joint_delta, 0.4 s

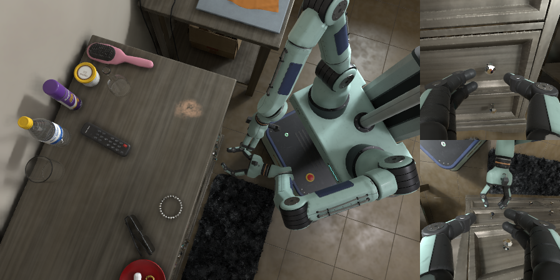R joints -4 13 9 138 -58 30 2, 454 -166 325, 25 9 -96, 67 70 24, 56, tips 0 -40 177, 15 38 178, -15 38 178. L joints -5 89 4 114 0 -98 89, 549 -144 94, 69 -70 -21, -71 -70 0, 56, tips 0 40 177, 15 -38 178, -15 -38 178. Torso joints 242. Camera 713 -2 1637, -8 -17 -98, -90 45 0

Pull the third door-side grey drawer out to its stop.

R500501499500499499501499t500500500i500500500m500500500 L487505503471500526501493t500495500i500505500m500505500
